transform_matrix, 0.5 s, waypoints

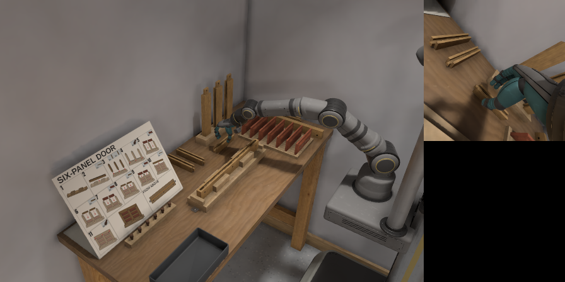R 672 151 89, 8 -3 -100, 100 5 8, 35, tips 12 16 105, 18 62 105, 4 63 106. Base. Camera -74 1251 979, 49 -67 -56, -81 -59 0
matrix: -0.049 0.995 0.082 0.672 0.998 0.052 -0.033 0.151 -0.037 0.080 -0.996 0.089; gripper: 0.035; thumb: 0.012 0.016 0.105; index: 0.018 0.062 0.105; middle: 0.004 0.063 0.106
base: 0.000 0.000 0.000

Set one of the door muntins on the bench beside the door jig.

matrix: -0.050 0.999 0.000 0.710 0.999 0.050 0.001 0.091 0.001 0.000 -1.000 0.055; gripper: 0.034; thumb: 0.013 0.015 0.104; middle: 0.004 0.064 0.106
